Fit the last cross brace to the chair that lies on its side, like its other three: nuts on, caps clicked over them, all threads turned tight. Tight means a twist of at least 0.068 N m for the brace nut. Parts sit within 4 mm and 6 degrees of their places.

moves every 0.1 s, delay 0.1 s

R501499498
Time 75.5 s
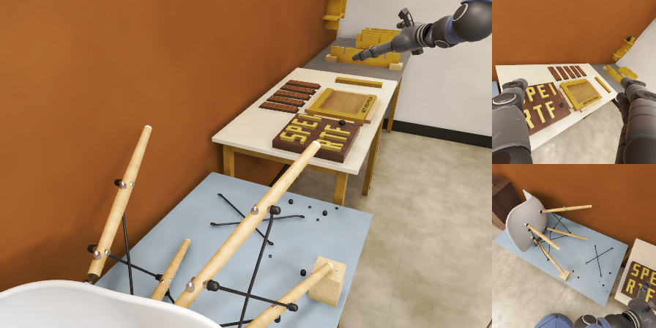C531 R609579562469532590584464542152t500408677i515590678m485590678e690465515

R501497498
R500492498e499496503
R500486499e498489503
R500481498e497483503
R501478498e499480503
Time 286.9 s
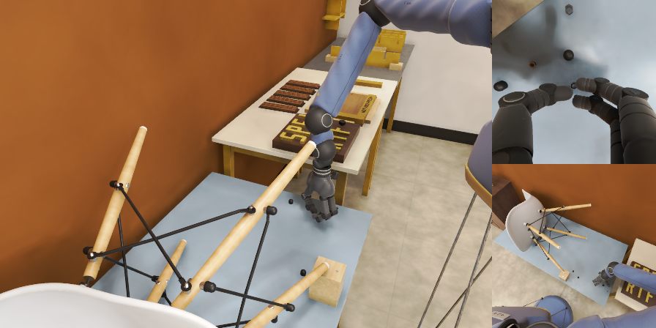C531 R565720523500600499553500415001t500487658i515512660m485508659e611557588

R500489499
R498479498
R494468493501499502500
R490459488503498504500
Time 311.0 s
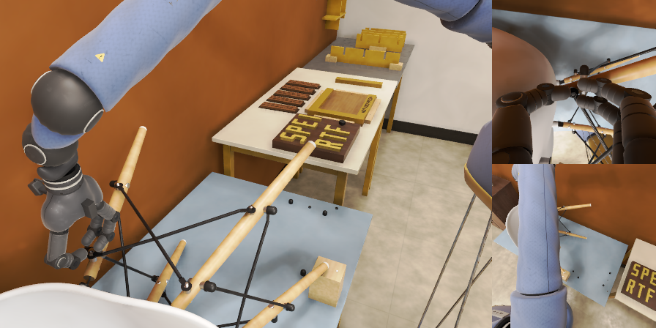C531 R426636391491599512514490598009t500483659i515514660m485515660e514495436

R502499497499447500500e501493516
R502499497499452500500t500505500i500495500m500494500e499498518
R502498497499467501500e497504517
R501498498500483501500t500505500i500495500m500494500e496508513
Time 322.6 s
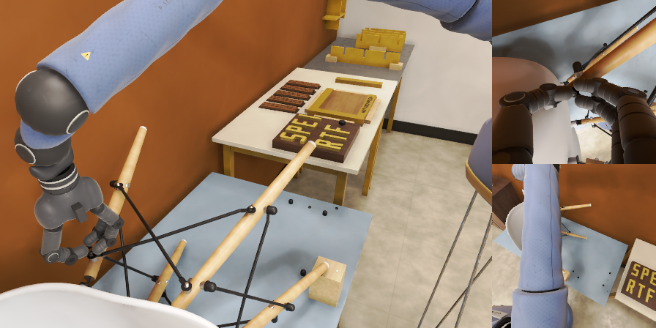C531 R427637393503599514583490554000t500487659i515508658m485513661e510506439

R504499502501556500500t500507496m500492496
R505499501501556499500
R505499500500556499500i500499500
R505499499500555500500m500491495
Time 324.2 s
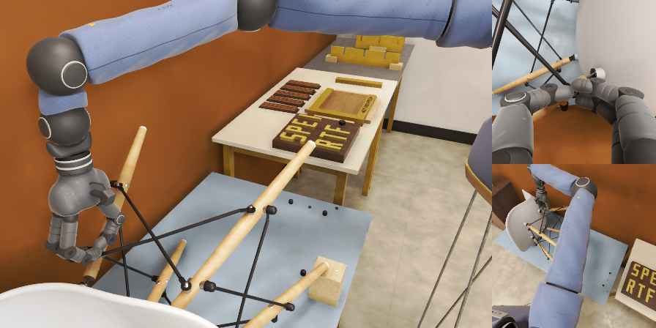C531 R429637390501599485437489423000t500488659i515505657m485513661e507536476

Rt500498500i500502500m500502500
R501499499500500500500t500497500i500504500m500504500
Rt500497500m500503500
Ri500505501m500501500
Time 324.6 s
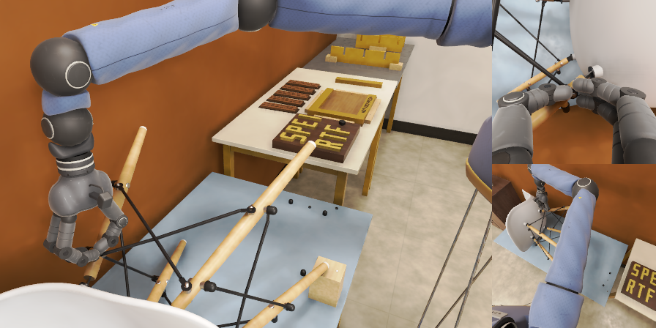C531 R429637390501599485435489425004t500485659i515508657m485516661e507536477

hold
Rt500499500
R502499499500492500500t500499500e499490490
R502499500500474500500e498480480
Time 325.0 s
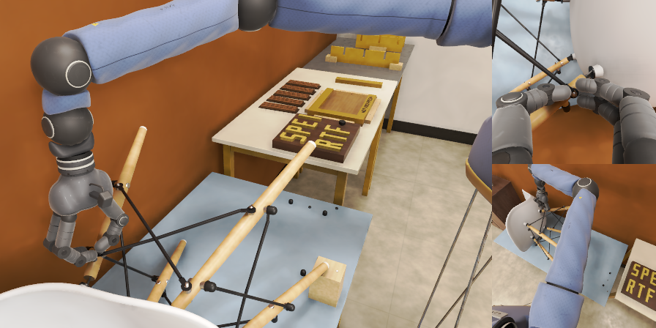C531 R430637390502599485438489422007t500484658i515511658m485516661e507534476

R501498501500460500500
R501498502500454501500i500502501
R501499502500453501500e498485467
R501498502500452500500i500502502m500499499
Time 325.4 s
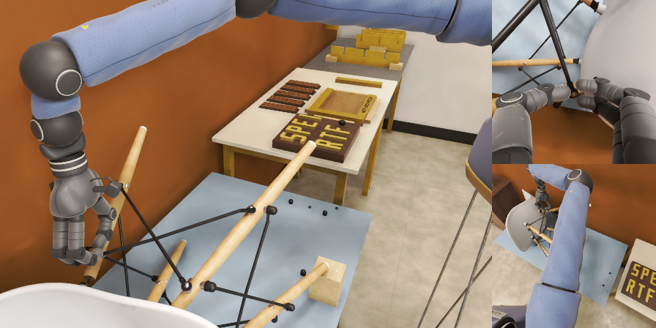C531 R430637391510599488495489401008t500483659i515513658m485516661e506525467

R500497502500451500500
R500498502501452501500i500501501
R500499501501454501500e501488459
R500498501501458500500i500501500
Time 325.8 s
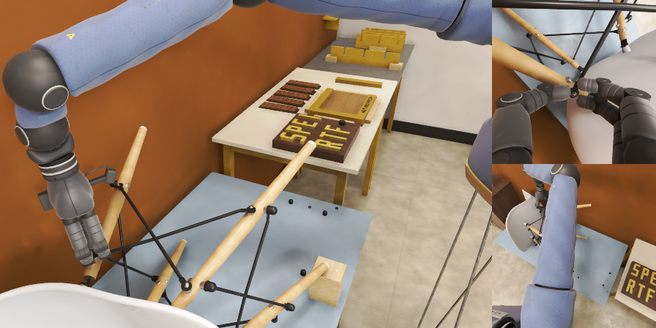C531 R429637393515599497559489420009t500483659i515514660m485515660e507518453

R500498501500457500500
R499498501500453501500
R499499500500449501500t500503500i500498500m500498500
R499498499501459500500t500505500i500495500m500495500e504495477
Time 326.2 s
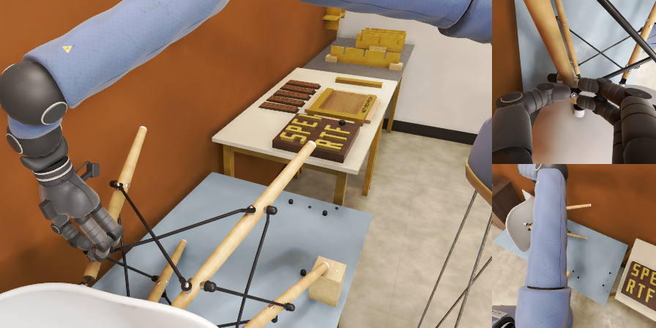C531 R428637393512599508598489484007t500485659i515514660m485514660e508511442

R500499499501475500500t500505500
Rt500504500i500495500m500495500
R502499500500501500500t500500499i500500499m500499499
R503499500500520500500t500502498i500499499m500496498
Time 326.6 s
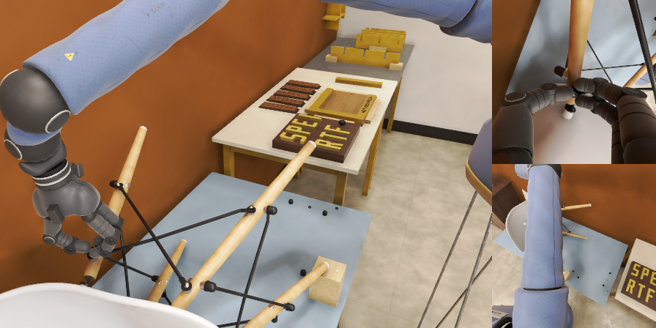C531 R428637393511599510599489496001t500487659i515509660m485512661e509510439

R504499499500540500500t500505496i500497498m500494496
R504499499500551500500t500507496i500496498
R504499498500552500500t500506496m500493496
R504499498500552500500t500507496i500497499m500492496
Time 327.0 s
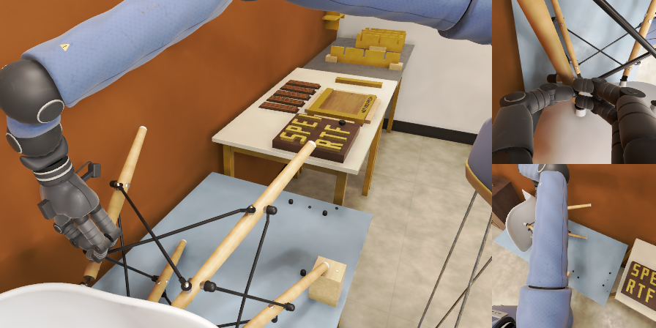C531 R429637393514599501577489437000t500488658i515506658m485513661e507518449

R504499497500551500500m500491496
R504499496500549499500
R503499496500547499500m500490495e499519524
R503499496500547500500e500516525
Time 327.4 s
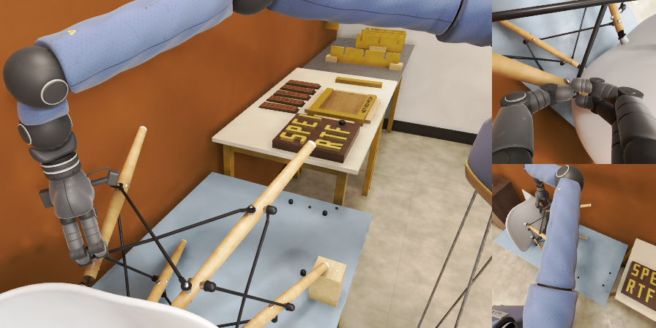C531 R430637392512599491517490402000t500488658i515504657m485513661e506525463

R502499496500547500500
R502499496500545499500t500505497m500492496
R501499497499531499500t500502499m500497499e501511513
R501499498499514500500t500499500i500501500m500501500
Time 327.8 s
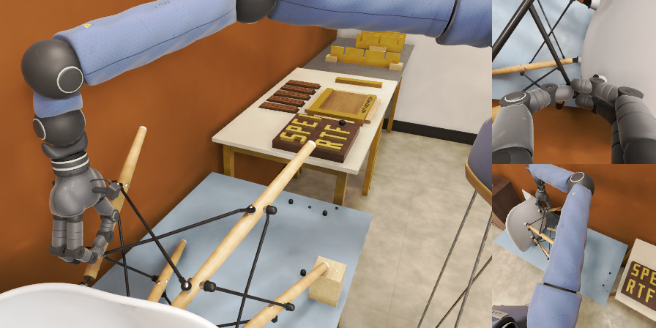C531 R430637391505599486458490410000t500488658i515504657m485513661e507531473

R501499498500504500500t500498500i500502500m500502500
Rt500496500i500504500m500504500
Rt500496500i500504500m500503500
Rt500498500i500506501
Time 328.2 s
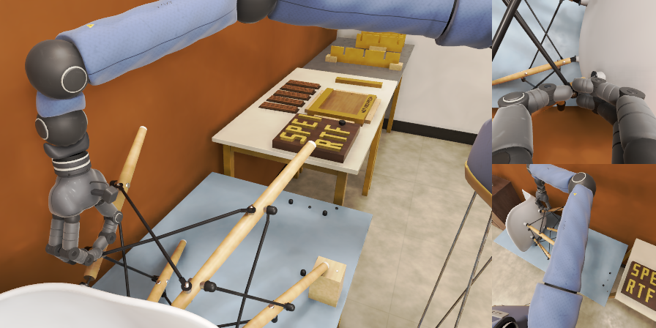C531 R430637390505599486455490411005t500485658i515508657m485516661e507530473

R502498500500497500500i500506502m500500499
R502498501500483500500i500505502m500499499
R502499501500465501500i500503502e498488477
R501499501500455501500
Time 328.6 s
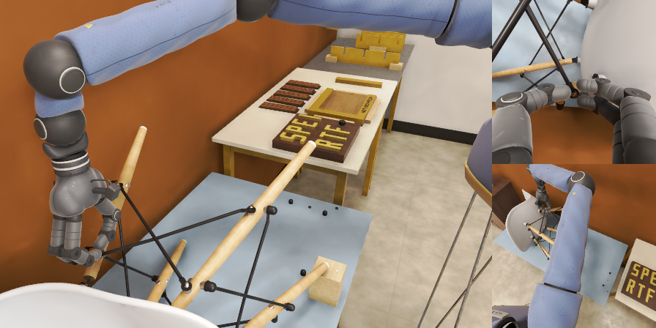C531 R430637391508599487478489403008t500484658i515514659m485516661e507528470

R500498501500452500500i500501501
R500499502501452500500
R500498502500452501500
R500498502500450501500e501485458
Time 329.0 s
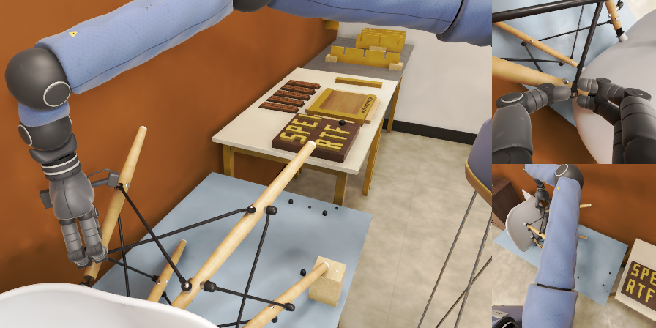C531 R430637392514599495546489412009t500484658i515514660m485516661e506521457

R499498502501449500500
R498497500501447501500
R498498500500446501500
R499499500500443500500
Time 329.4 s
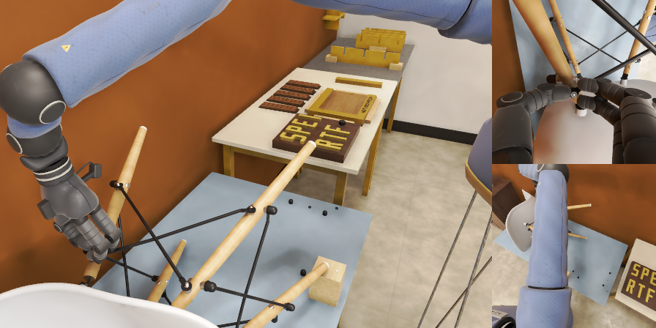C531 R428637393513599506594489469009t500484658i515514660m485516661e508513443

R499499499500447501500t500505500i500495500m500494499
R500499498500463501500
R500498500500481501500t500505500i500495500m500495500
R501499500500495500500t500500499i500500499m500499500
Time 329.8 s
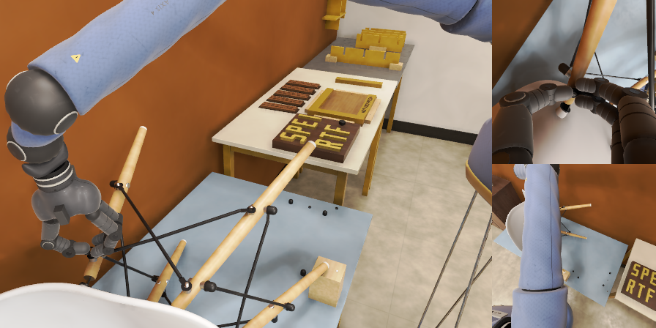C531 R427637393508599512597490523002t500487659i515510660m485512661e510506437

R502499499500507500500t500503498i500499499m500497498
R503499499501527500500t500505496i500497498m500495497
R504499499501543500500t500507496i500496498m500494496
R505499500500551500500
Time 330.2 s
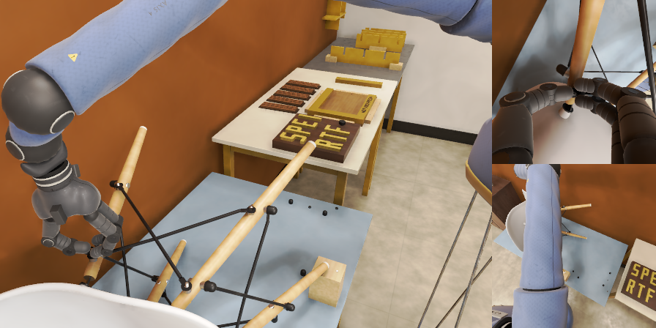C531 R428637393511599510599490490000t500487658i515507658m485513661e509511440

R505499499500552500500t500507496i500497499m500492496
R505499499500551500500
R505499498500550500500
R504499497500550499500m500491495
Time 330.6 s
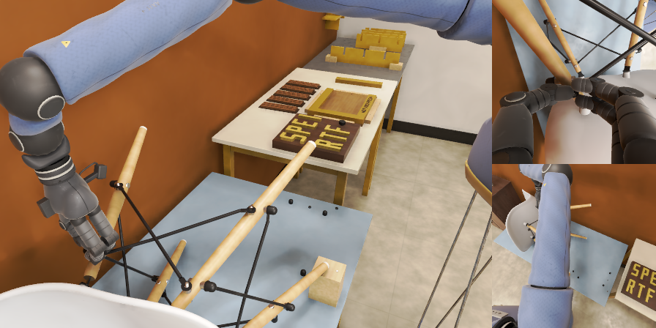C531 R429637393514599499566490425000t500488659i515505657m485513661e506519452

R504499497500549499500e498519525
R503499496500548500500
R503499496500546500500
R502499496499546500500
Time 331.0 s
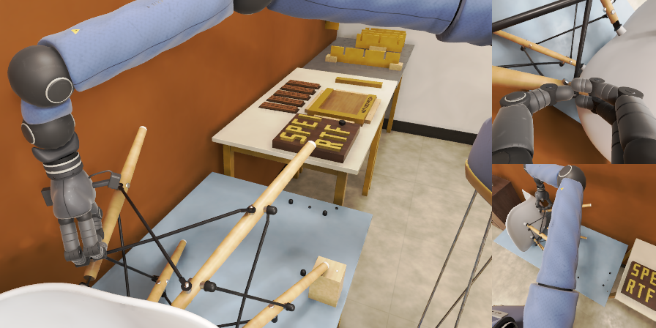C531 R430637392510599490503490401000t500488659i515505657m485513661e506526465

R501499496499546500500t500506497i500499500m500491496
R501499497499534499500t500503499m500496498e501511515
R502499497500517499500t500499500i500501500m500501500
Rt500498500i500502500m500502500
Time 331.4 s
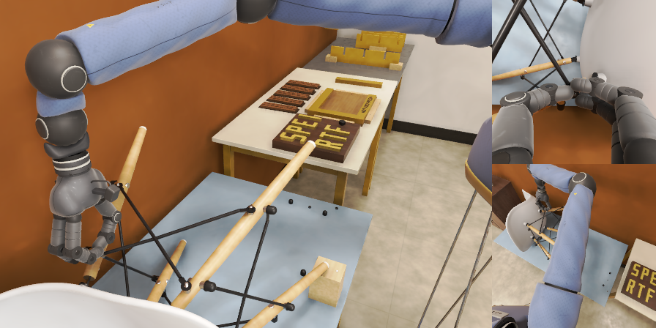C531 R430637391505599486456489411000t500488659i515504657m485513661e507530473

Rt500496500i500504500m500504500
Rt500496500i500504500
Rt500498500i500506501m500501500
Rt500499500
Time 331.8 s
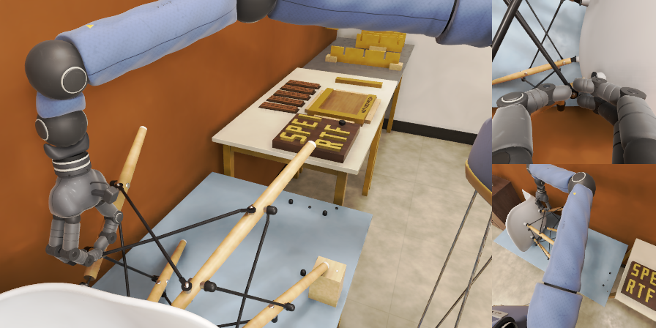C531 R430637390505599486456490411006t500484659i515509657m485516661e507530473

R501498500500487500500e499495489
R501499501500468500500i500502501m500499499
R501498502500456501500i500502501
R501498501500453501500i500502501
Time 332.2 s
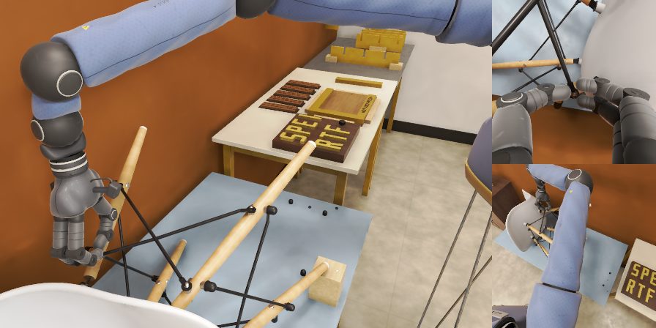C531 R430637391510599489492489401008t500484659i515512659m485515661e506526467

R500498502500452500500i500502501e499486460
R500498502500452500500
R499498502501450500500
R499498502501449501500
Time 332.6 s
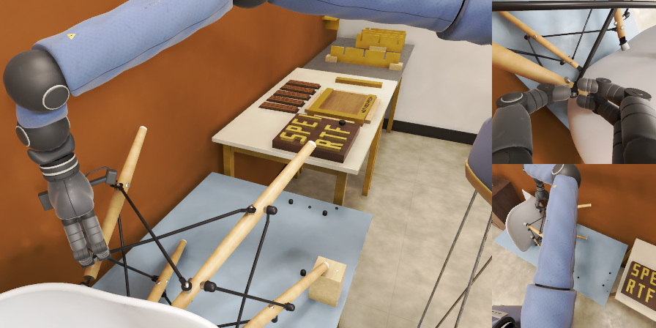C531 R429637393515599497559489420008t500484659i515514659m485515660e506519453

R499498500500448501500e504484461
R499498500500446501500
R499498499500443501500
R499498499501444501500t500505500i500496501m500495500
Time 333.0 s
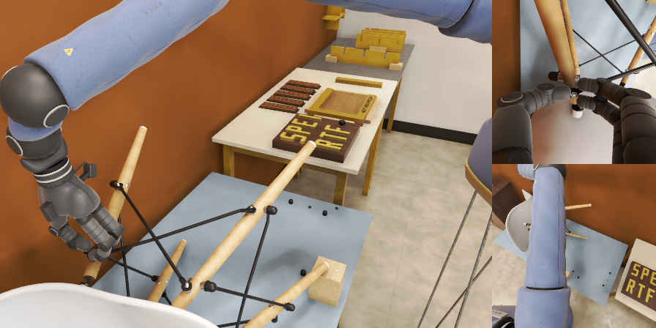C531 R428637393512599508598489486009t500484659i515514660m485515660e509510440

R499499499501460500500
R500499500500479500500t500505500i500495500m500495500
Rt500499500i500495500m500495500
R502499500500504501500t500502498i500499499m500497498
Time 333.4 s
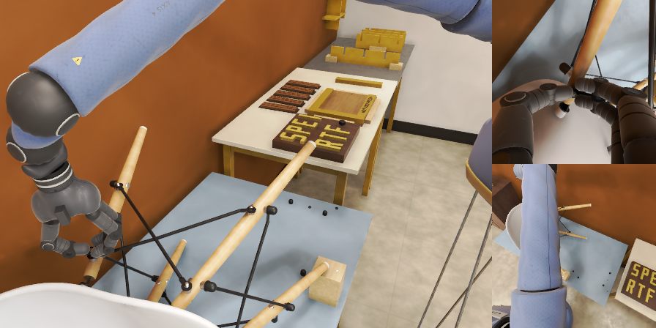C531 R427637393508599512596489524001t500487660i515509660m485512661e510505436

R503499500500523501500t500505496i500498498m500495496
R503499499500541500500t500508495i500497497m500494496
R504499499500549499500m500494496
R505499499500552499500i500497498m500491495
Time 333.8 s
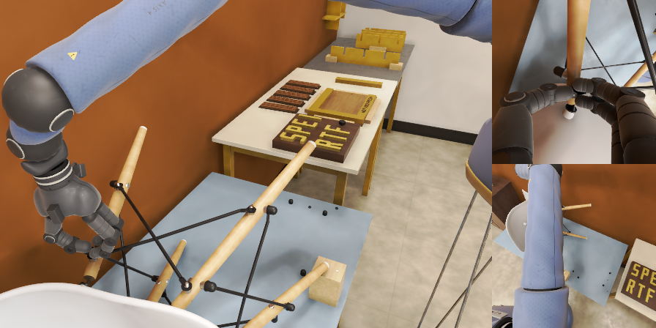C531 R428637393512599507597490477000t500488658i515506658m485513661e508511442

R505499498500552500500i500498499
R505499498500551500500
R504499497500551499500
R503499497500550499500
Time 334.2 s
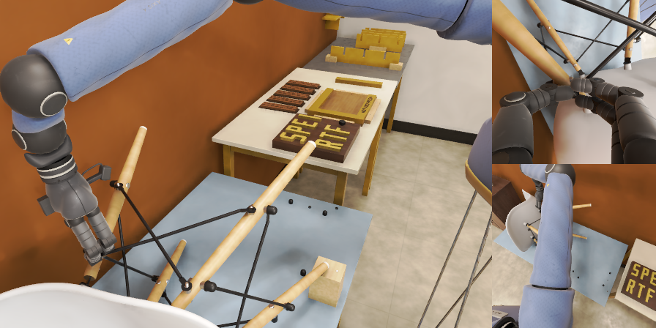C531 R429637393514599497555490417000t500488658i515504657m485513661e506520454

R503499496500549499500e498521525
R503499496500547500500e499519525
R503499496500547500500e500520525
R502499496500546500500e501519524
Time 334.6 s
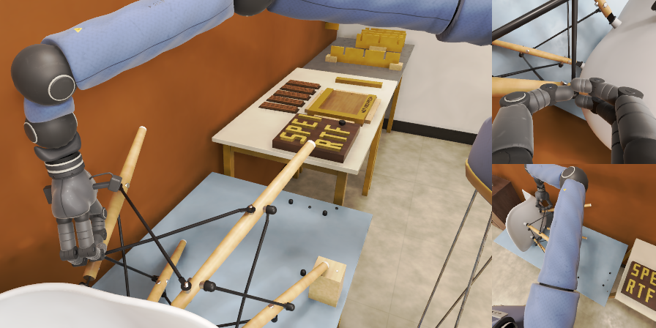C531 R430637391509599489488490401000t500488658i515504657m485513661e506527468

R501498497499536500500t500503498m500495497e501514517
R501498498499520500500t500499500m500499500
R501499498500507500500t500498500i500502500m500502500e500499499
R502499498t500497500i500503500m500503500
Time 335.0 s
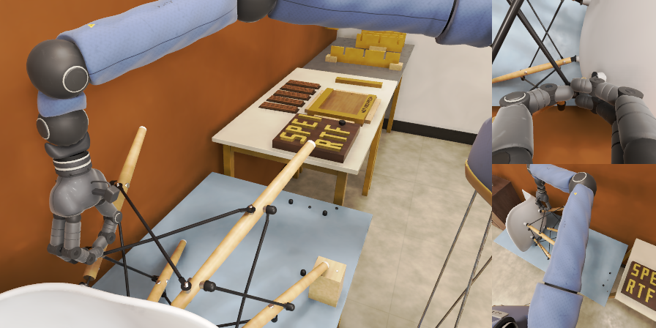C531 R430637391504599486456489411000t500487658i515504657m485513661e507529473

Rt500496500i500506501m500504500
Rm500502500
Rt500499500i500505501m500500499
R501498501500489500500i500504502
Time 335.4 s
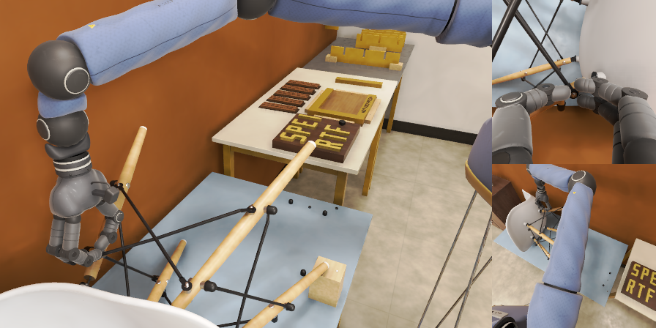C531 R430637390504599486456490411007t500483658i515510658m485516661e507528473

R501498501500471500500i500504502
R501498501500458500500
R501499501500452500500
R501499502500451500500e499485460
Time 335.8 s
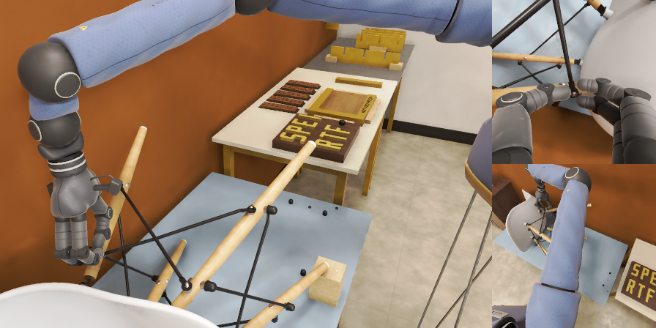C531 R430637391511599490507489401008t500484658i515514660m485515660e506524464

R500498502500451500500
R499497502500450500500
R499498501500449501500
R499499501501450501500
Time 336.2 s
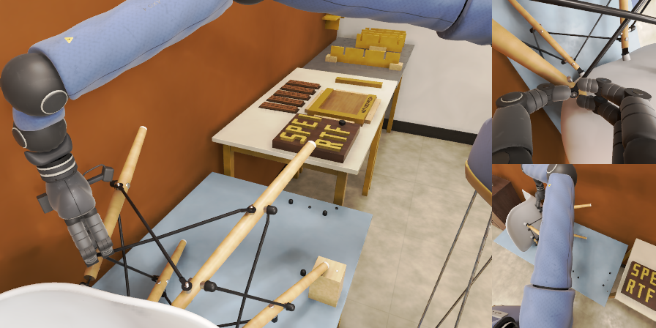C531 R429637393515599499571488431009t500484658i515514660m485515660e507517450

R499499501501450501500e505484463
R499499499500450501500
R499497499500450501500
R499498500500455500500t500505500i500496500m500495499
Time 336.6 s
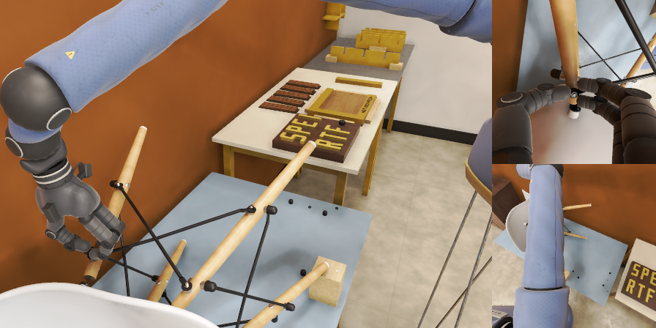C531 R428637393511599509599489496009t500484658i515514660m485515660e509508439

R499498500500470500500
R501499499500485501500t500505500i500496500m500495500e499504494
R501499499500496501500t500499500i500496500m500500501
R502500500500509500500t500500499i500500499m500499499
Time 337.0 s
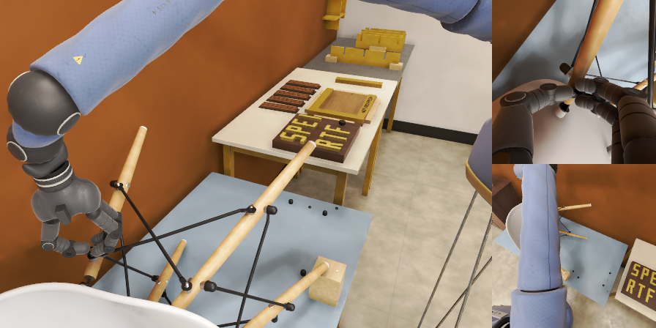C531 R427637393508599512596490524001t500487659i515510660m485512661e510505437

R503499499500529500500t500503497i500499499m500497497
R504499499500544500500t500506496i500497498m500495497
R505499499501551500500t500507496m500494496
R505499499501552499500t500506497m500493496
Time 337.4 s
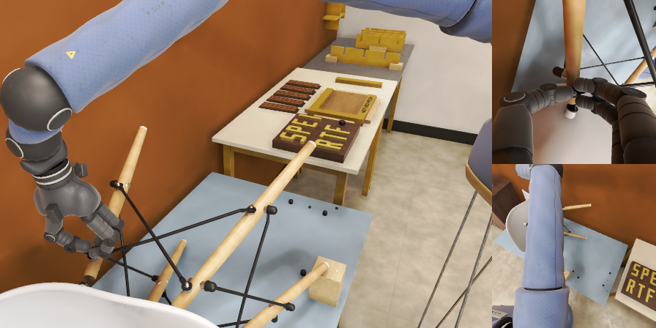C531 R428637393513599506592490462000t500488658i515507658m485513660e508512443

R505499498500552499500t500506497i500498499m500492496
R505499498500551500500e495523525
R504499497500550500500t500506497e497519527
R504499497500549500500m500491496
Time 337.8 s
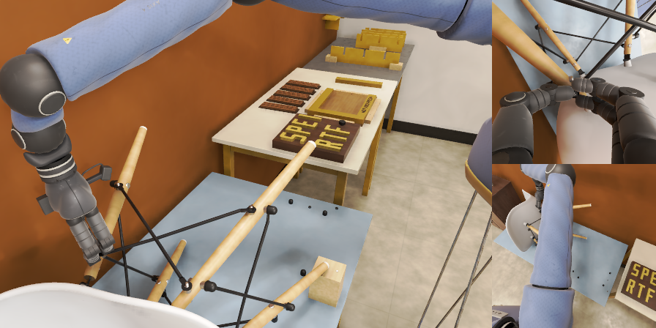C531 R429637393514599497551490414000t500488658i515505657m485513661e506520455

R503499496500548499500i500499500
R502499496500547499500
R502499495499547500500
R502499496499546500500t500506497m500492496e501518525
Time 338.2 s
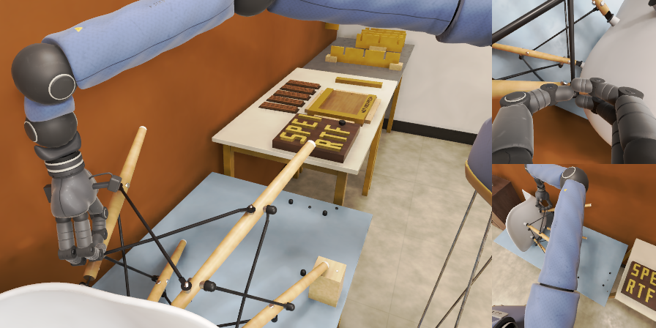C531 R430637391508599488484490402000t500488658i515505657m485513661e506527468

R502499497500533500500t500503499m500497499e501509514
R501499497500515500500t500499500i500501500m500501500
R501499498500504500500t500498500i500502500m500502500e500500498
Rt500496500i500504500m500504500
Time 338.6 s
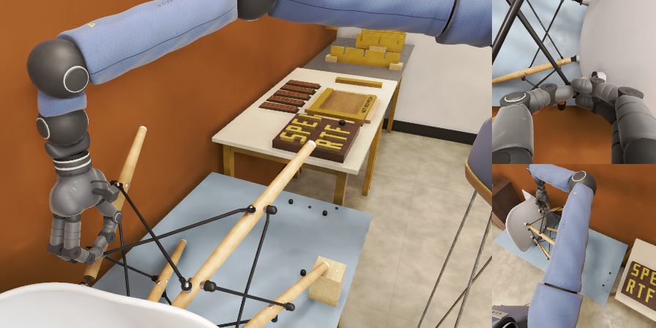C531 R430637391504599486456489411000t500487659i515505657m485513661e507529473

Ri500505501m500503500
Ri500506502m500501500
R502499499500498500500i500506502m500499499
R502499500500484500500
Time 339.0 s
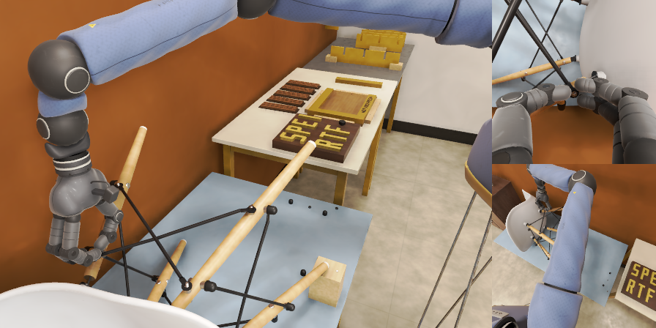C531 R430637391505599486456489411007t500484659i515512659m485516661e507528473

R501499501500465500500i500503501
R500498502500455500500
R501499501500452500500e498485461
R501498502500452500500
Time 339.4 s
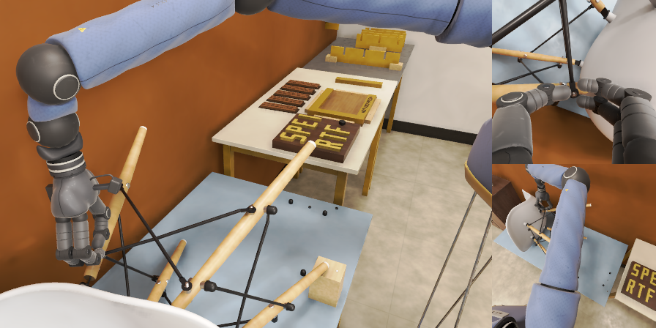C531 R430637392512599490513489401008t500484659i515514660m485515660e506523463

R500498502500451500500
R499499502500450501500
R499498501500449501500e503485458
R499498501501450501500
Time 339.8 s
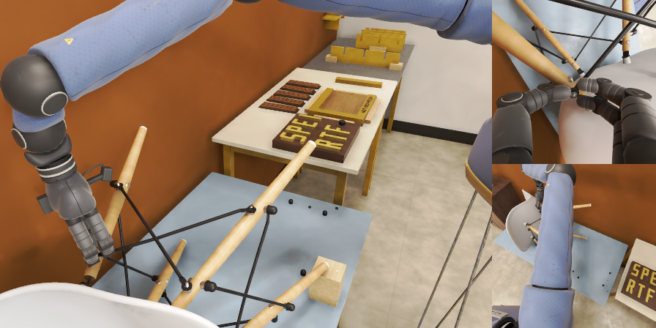C531 R429637393515599500575488435009t500484659i515514660m485515660e507515449

R499498500501450501500
R499498500500450501500
R499499499500449500500t500501500m500499500
R499498499500459500500t500505500i500496501m500495500
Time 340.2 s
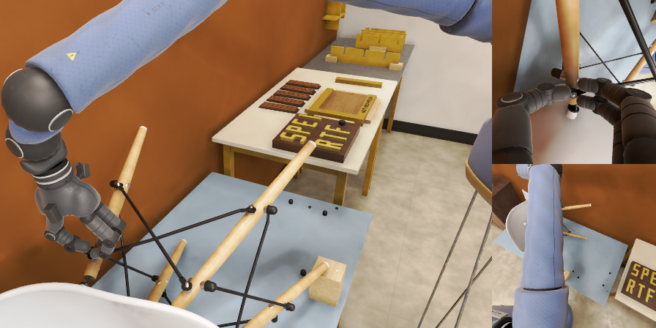C531 R428637393511599510599489501008t500484659i515514660m485515660e510507437

R500499499500474501500m500495500
R500498500500489501500t500505500i500495500m500495500
R501499500500499500500t500499500i500495500m500499500
R503499499500517500500t500502498i500498499m500496498
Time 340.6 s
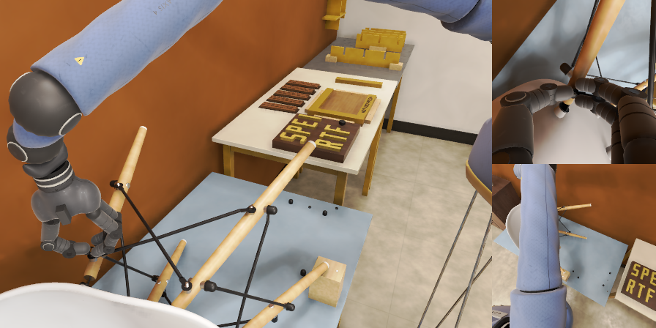C531 R427637393508599512596489524001t500487659i515509660m485512662e511504435

R504499499500538500500t500504496i500498498m500494496
R504499500500552500500t500507495i500497497m500493496
R505499500501557500500
R505499499501556499500t500507496m500492495
